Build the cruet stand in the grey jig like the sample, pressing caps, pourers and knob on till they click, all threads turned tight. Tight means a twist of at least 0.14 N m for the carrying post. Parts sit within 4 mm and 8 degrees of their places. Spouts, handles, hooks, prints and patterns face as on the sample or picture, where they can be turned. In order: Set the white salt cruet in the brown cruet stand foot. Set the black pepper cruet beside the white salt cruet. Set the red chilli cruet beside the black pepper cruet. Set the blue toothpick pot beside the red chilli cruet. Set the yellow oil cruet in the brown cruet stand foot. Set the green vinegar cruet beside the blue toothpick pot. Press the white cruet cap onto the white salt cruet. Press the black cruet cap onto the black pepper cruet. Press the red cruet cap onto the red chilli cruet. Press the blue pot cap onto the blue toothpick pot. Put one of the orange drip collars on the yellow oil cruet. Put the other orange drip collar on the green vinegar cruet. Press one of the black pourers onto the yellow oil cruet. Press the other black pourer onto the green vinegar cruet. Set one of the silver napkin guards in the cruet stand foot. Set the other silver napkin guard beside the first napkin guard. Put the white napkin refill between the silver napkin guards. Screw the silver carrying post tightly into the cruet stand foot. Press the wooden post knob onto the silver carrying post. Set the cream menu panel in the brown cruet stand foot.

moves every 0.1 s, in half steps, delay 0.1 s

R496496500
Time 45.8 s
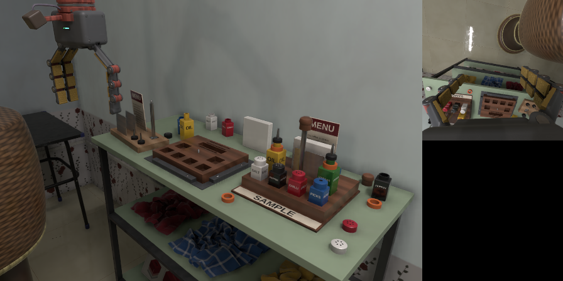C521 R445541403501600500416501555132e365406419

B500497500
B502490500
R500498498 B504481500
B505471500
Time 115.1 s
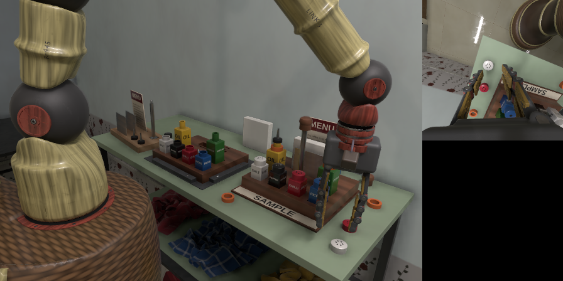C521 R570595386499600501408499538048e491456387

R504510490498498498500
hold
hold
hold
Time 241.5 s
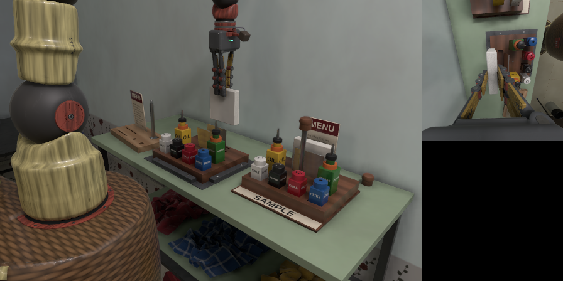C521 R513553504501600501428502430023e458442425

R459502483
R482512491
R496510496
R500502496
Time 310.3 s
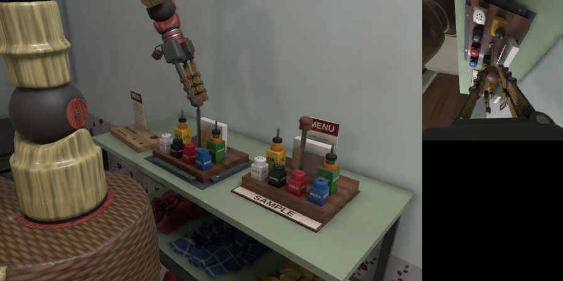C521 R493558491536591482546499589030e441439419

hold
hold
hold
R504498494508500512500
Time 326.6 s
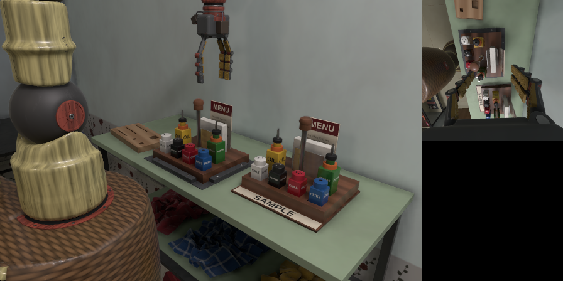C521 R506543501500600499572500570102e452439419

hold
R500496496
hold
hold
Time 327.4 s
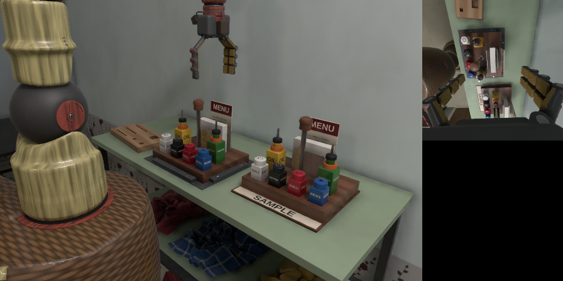C521 R506544501500600499572500570132e452439419

hold
hold
hold
hold
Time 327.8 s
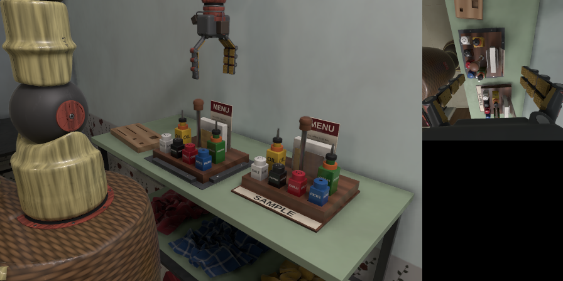C521 R506544501500600499572500570132e452439419

done
